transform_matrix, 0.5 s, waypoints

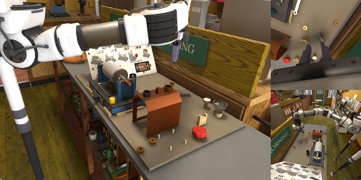R 783 213 210, -1 1 -100, 57 82 0, 29. Base. Camera 395 -601 494, 22 86 -46, 97 -24 2
matrix: -0.824 0.567 -0.005 0.783 0.567 0.824 0.008 0.213 0.009 0.003 -1.000 0.210; gripper: 0.029
base: 0.000 0.000 0.000

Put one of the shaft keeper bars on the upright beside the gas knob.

matrix: -0.945 0.327 0.002 0.841 0.327 0.945 0.011 0.204 0.002 0.011 -1.000 0.119
